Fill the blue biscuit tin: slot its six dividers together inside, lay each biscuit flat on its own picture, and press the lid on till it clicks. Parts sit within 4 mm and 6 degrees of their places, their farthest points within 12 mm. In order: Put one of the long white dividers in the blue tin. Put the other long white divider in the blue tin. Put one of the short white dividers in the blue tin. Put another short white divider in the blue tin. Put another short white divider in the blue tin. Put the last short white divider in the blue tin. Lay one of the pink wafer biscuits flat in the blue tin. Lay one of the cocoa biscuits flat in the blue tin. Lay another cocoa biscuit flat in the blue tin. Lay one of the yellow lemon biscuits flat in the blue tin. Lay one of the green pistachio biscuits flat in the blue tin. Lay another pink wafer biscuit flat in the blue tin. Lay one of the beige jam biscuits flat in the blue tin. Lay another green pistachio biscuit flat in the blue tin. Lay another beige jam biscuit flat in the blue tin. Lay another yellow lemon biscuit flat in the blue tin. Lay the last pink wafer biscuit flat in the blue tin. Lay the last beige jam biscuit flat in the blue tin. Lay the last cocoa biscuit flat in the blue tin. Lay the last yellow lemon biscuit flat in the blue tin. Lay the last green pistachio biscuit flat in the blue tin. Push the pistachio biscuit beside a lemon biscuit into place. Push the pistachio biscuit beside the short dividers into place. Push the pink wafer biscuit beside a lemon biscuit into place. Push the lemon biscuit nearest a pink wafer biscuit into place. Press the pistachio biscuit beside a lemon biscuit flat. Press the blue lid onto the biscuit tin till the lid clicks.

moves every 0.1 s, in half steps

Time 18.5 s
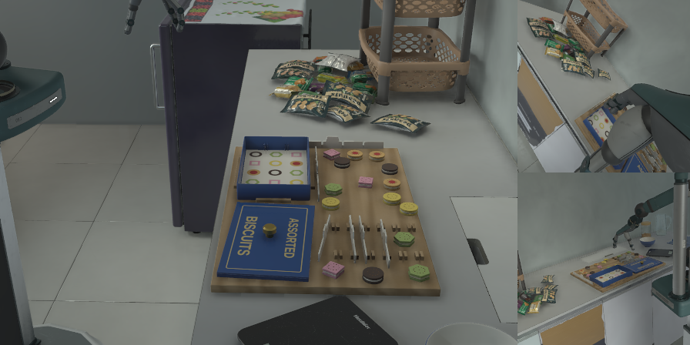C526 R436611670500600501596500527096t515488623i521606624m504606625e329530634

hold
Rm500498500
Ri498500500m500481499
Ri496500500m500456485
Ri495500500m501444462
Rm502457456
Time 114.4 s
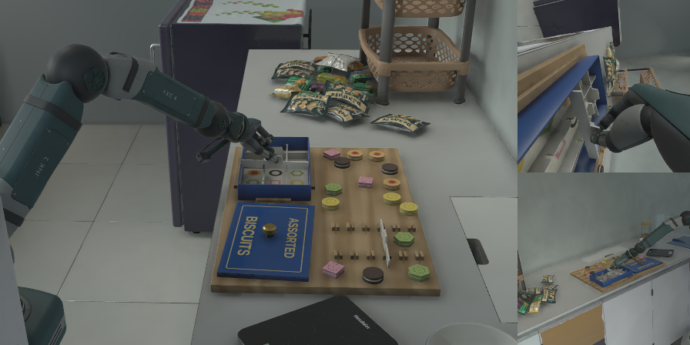C526 R505677632566575510505483598000t515538624i517551626m506545565e423596539

R498500499500500500500
hold
hold
R500502500497500501500
R499506502
R499508502
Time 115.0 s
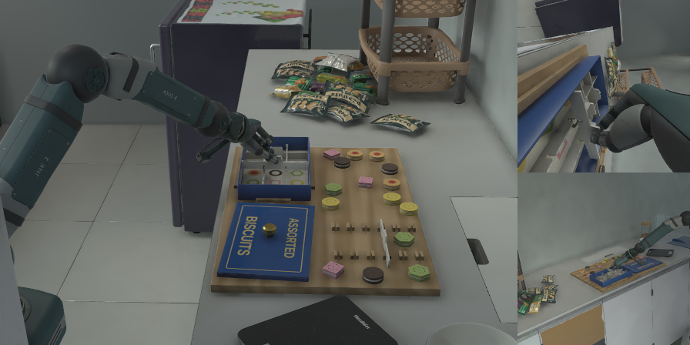C526 R505677632565575509505484599000t515538624i517551626m506545565e423596539

R500510500498500499500
R501510498
R502512501
R502510501500500500500
R500510500
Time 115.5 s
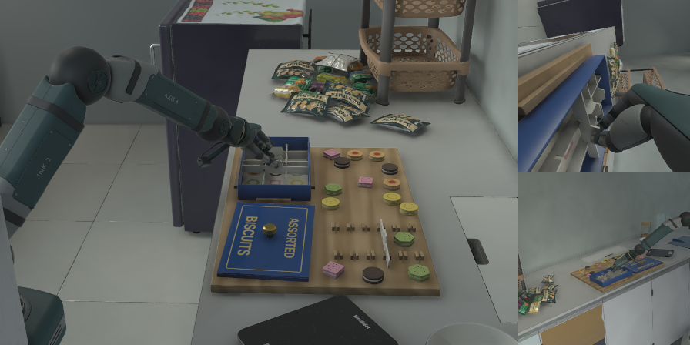C526 R505680632565575509505485599000t515538624i517551626m506545565e424597540

R498508499t501508497i501494498
R497506501
R497506501
R496506500
R498508499
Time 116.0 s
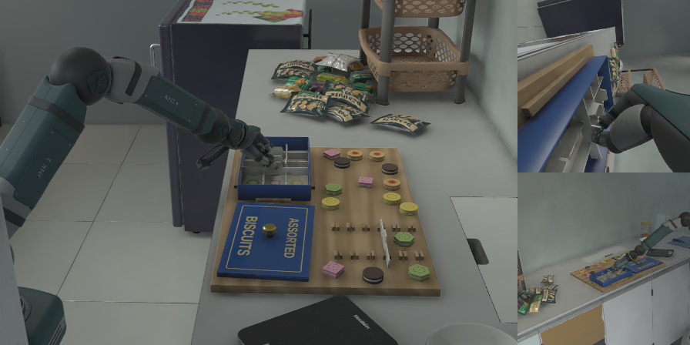C526 R505681632565575509505484599000t514539624i516552626m506545565e424598541

R500508500
R502510501
R502510501
Rt503506499
hold
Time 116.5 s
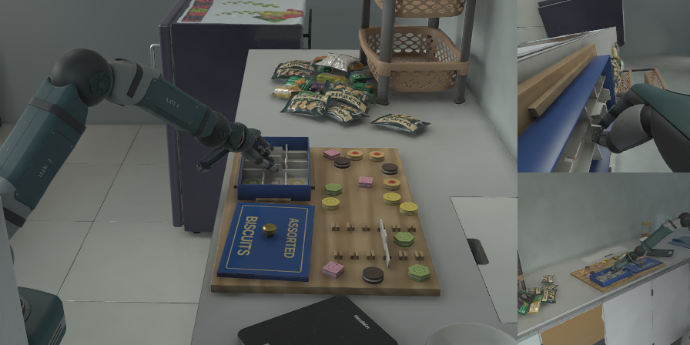C526 R505683632565575509505484599000t514540624i516553626m506545565e424598541

hold
hold
Rt502505498i501494498
R500498500t500502499i500498499
R500496500t500499500i500501500
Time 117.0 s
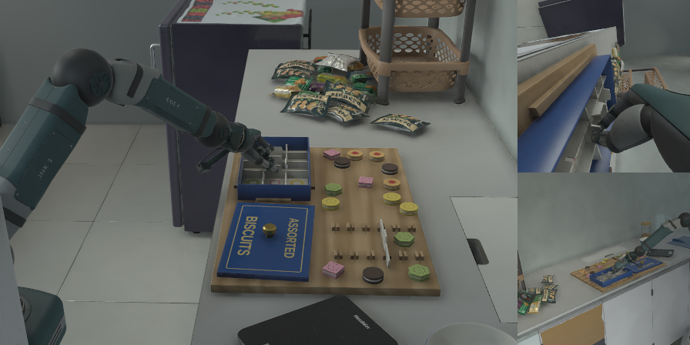C526 R505683632565575509505485599000t514539624i516553626m506545565e425598541

R500494500t500497500i500503500
R500488500t500495500i499505500
R500480500t501490500i499512499m500500502
R500466500t501494500i499510499m500499507
R500460500i499506500
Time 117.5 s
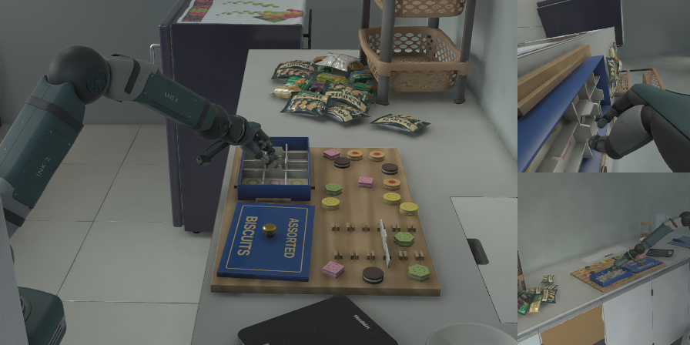C526 R505679632565575509505485599008t515531624i516563625m506545567e424597540

R500470500m500500504
Ri500499500m500500502
Rm500500502
hold
R501498498m500500502
R508492490502506505500
